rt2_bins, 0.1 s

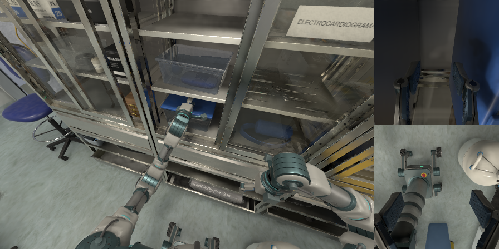R 339 -179 1037, 0 0 -100, 0 -100 0, 96. L 709 155 1134, 100 -4 -2, -2 1 -100, 50. Base. Head 16 47. Camera 131 20 1575, 65 19 -73, 27 -96 0

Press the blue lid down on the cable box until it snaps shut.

0 128 128 128 128 128 128 0 145 131 128 128 128 128 122 128 128 128 128 128
